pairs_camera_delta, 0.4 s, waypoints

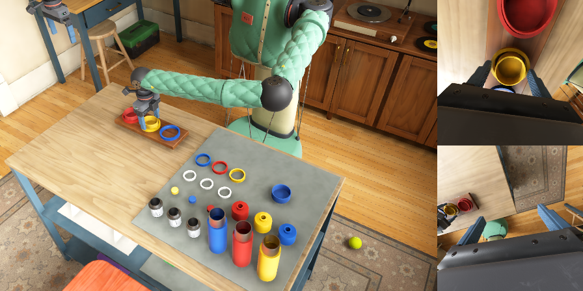R -615 -438 1510, 1 71 71, -80 -42 43, 110. L -281 -101 1565, 1 71 71, 52 -61 60, 76. Base. Camera 1080, -1 -71 -71

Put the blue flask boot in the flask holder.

R: position x=+0 y=+0 z=+0 rotation rx=+0.0 ry=-0.1 rz=+0.1 | L: position x=+1 y=-9 z=-10 | base forward=+0 left=+0 turn_left=+0.0
